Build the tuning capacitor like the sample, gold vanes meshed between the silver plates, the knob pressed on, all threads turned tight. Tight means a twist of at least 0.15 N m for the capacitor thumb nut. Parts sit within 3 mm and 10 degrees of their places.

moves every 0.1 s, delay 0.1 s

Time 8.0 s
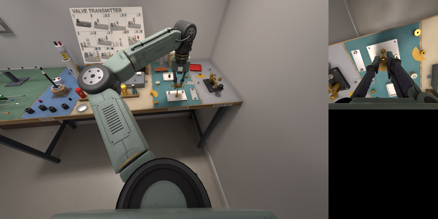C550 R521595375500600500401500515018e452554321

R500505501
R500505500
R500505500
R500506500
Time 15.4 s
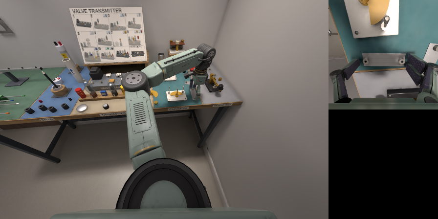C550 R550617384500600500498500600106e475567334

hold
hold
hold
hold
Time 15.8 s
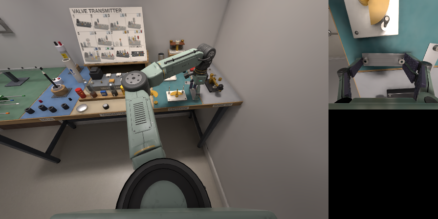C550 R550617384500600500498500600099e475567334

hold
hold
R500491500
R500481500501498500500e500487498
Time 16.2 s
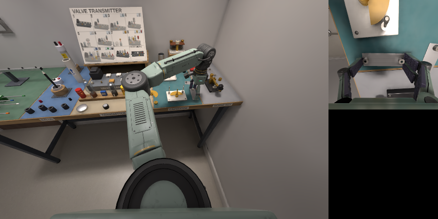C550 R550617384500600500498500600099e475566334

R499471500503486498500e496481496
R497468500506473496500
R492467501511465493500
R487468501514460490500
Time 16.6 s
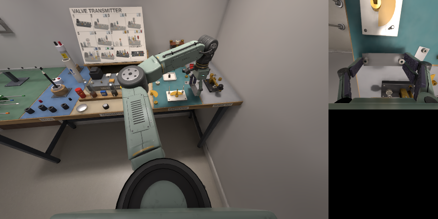C550 R549605384503600507471494596099e470559331

R479473501512459489500e465485481
R471479501506458490500e470486482
R465486500497457493500e480491487
R463494498488457495500e491493493
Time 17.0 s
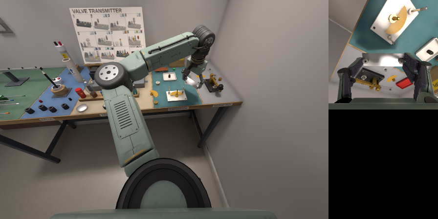C550 R539595384507597524421490560099e458554324

R463499498483458498500e497494496
R465501498482460500500e500495498
R473506499487467500500
R481509499493476501500
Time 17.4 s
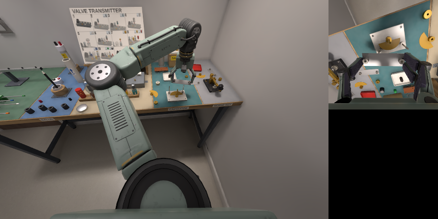C550 R524594383501600504400501505099e457552323

R490510499498487501500
R497508500
R501504500500500500500
R501501500
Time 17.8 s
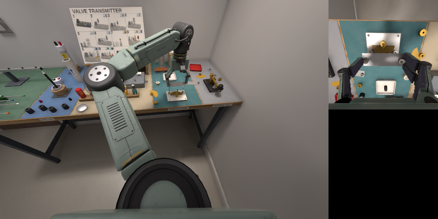C550 R520598383500600500401500489099e455554323

hold
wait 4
R500501500
R500503500
R500505500
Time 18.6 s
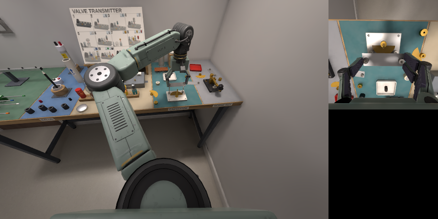C550 R520598383500600500401500489099e455554323

R500505500
R500505500
R500505500
R500506500
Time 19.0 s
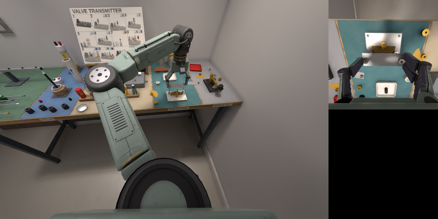C550 R520600383500600500401500489099e455555323

R500506500
R500506500
R500505500
R500505500
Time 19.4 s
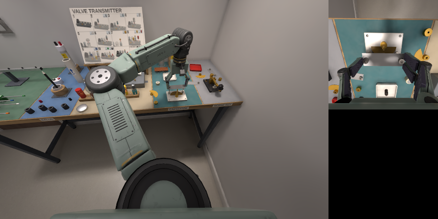C550 R520603383500600500401500489099e455557323

R500506500
R500506500
R500506500
R500505500
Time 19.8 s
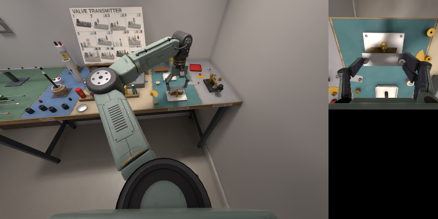C550 R520605383500600500401500489099e454558323

R500505500
R500505500e499499499
R500506500
R500505500
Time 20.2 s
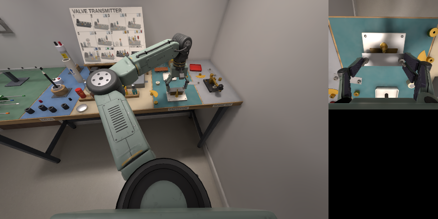C550 R520607383500600500401500489099e454558323

R499506500
R499506500
R500506500
R500505500
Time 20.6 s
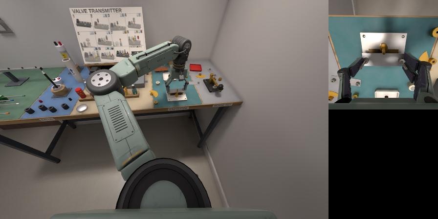C550 R520610383500600500401500489099e453560323

R500505500
R500504500
hold
hold
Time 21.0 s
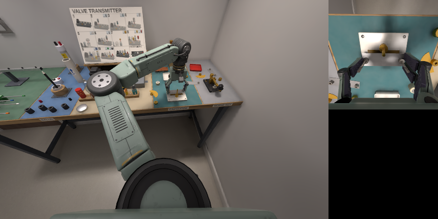C550 R520612383500600500401500489099e453561323

R500501500499500500511
R500500500
hold
hold
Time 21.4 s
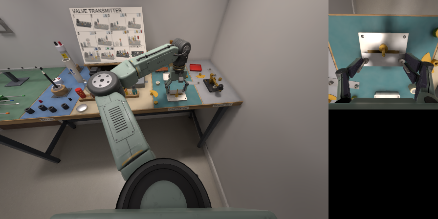C550 R520612383500600499401500489109e454561323

hold
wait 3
R500491500
R500482500
R500476500
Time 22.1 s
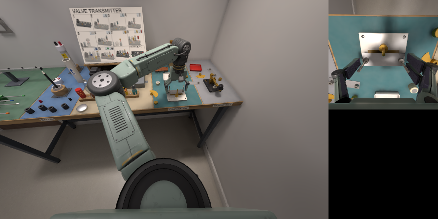C550 R520609383500600499401500489110e454559323

R499474500501501500500e502484497
R494472499504506500500
R485471498509512500460
R469477496518519502460
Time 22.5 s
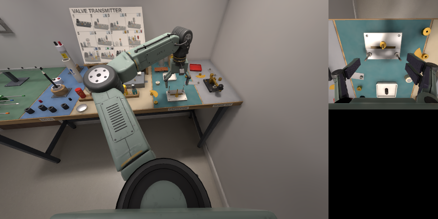C550 R518598383500600504400500495110e451553320

R455485493524524504460e448499455
R448493491518525507460e451504453
R448499490509524510460e463506460
R450507491504523512460e471508466
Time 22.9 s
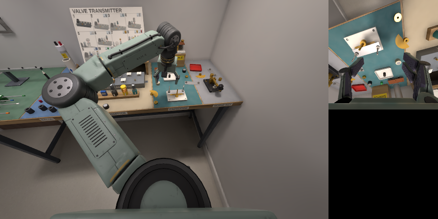C550 R500592380499595531405490528088e432554302

R456512491501521511466e477509471
R468516493500517508500e484511479
R483516497500512505500e491509488
R493514499500507503500
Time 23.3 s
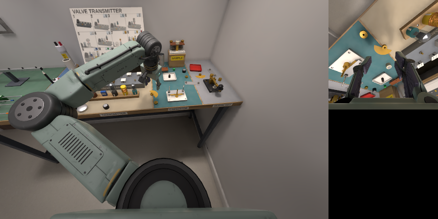C550 R483597377496594534418477553052e424559292

R498509500500504502500
R500504500
hold
hold
